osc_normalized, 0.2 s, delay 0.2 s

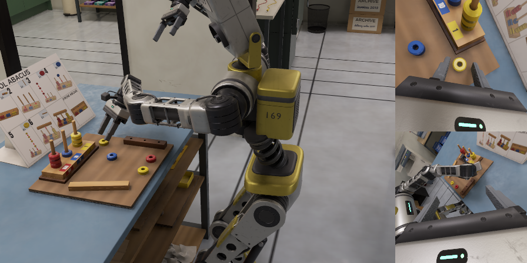R 408 -278 357, 20 79 -58, 77 -49 -40, 110. L 562 -11 54, 38 48 -79, 78 -63 0, 51. Base. Camera -242 1321 885, 28 -83 -48, -95 -30 -3

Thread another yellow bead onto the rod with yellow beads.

[0.000, 0.000, 0.000, 0.000, 0.000, 0.000, -1.00, 0.002, 0.002, -0.042, 0.000, 0.000, 0.000, 0.08, 0.000, 0.000, 0.000]
